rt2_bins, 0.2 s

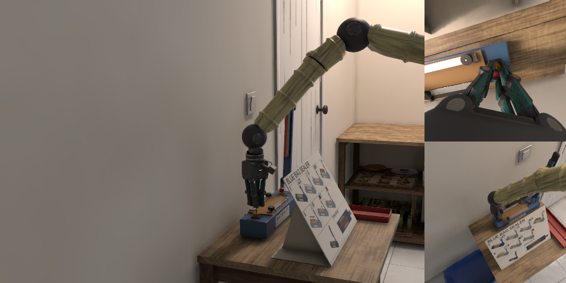R 807 -591 126, 0 0 -100, 96 29 0, 13. Base. Camera 1432 1053 691, -27 -94 -19, -96 28 -3

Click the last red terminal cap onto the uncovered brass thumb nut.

0 127 130 125 128 128 128 235 128 128 128
